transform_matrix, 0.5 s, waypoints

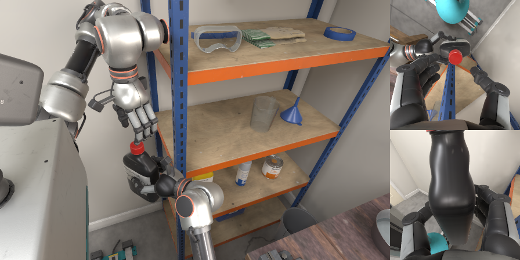R 274 211 128, -59 78 -23, 80 60 0, 49, tips 0 -34 144, 23 32 146, 0 33 146, -23 32 146. L 270 216 307, 0 0 -100, -49 87 0, 62, tips 0 41 145, 23 -39 147, 0 -39 147, -23 -39 147. Camera 252 -255 680, 29 71 -64, 94 -35 4
right matrix: -0.141 0.798 -0.586 0.274 0.186 0.603 0.776 0.211 0.972 0.001 -0.234 0.128; gripper: 0.049; thumb: 0.000 -0.034 0.144; index: 0.023 0.032 0.146; middle: 0.000 0.033 0.146; ring: -0.023 0.032 0.146
left matrix: -0.874 -0.486 -0.003 0.270 -0.486 0.874 0.001 0.216 0.003 0.002 -1.000 0.307; gripper: 0.062; thumb: 0.000 0.041 0.145; index: 0.023 -0.039 0.147; middle: 0.000 -0.039 0.147; ring: -0.023 -0.039 0.147

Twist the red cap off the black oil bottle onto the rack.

right matrix: -0.141 0.798 -0.586 0.274 0.185 0.602 0.776 0.211 0.973 0.001 -0.232 0.130; gripper: 0.035; thumb: 0.000 0.003 0.130; index: 0.023 0.010 0.140; middle: 0.000 0.010 0.140; ring: -0.023 0.010 0.140
left matrix: -0.874 -0.486 -0.003 0.270 -0.486 0.874 0.001 0.218 0.002 0.002 -1.000 0.252; gripper: 0.049; thumb: 0.000 0.034 0.145; index: 0.023 -0.033 0.147; middle: 0.000 -0.033 0.147; ring: -0.023 -0.033 0.147
